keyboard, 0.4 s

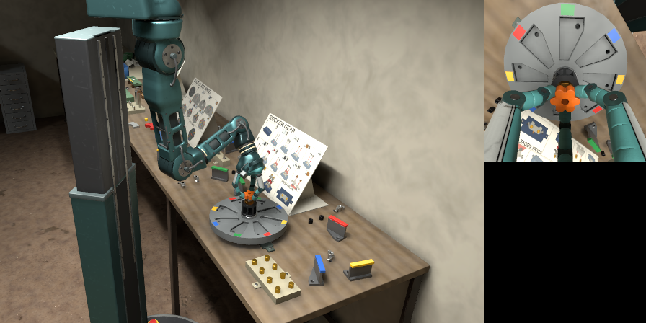R 50 742 1315, 0 100 0, -70 0 71, 31, tips 0 -24 152, 20 12 152, -21 12 152. Base. Camera 878, 1 42 91, 100 -3 0

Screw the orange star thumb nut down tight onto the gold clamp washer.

> a5 r1 w5 z7 thumb 0 -8 1 index 8 5 2 middle -8 6 2
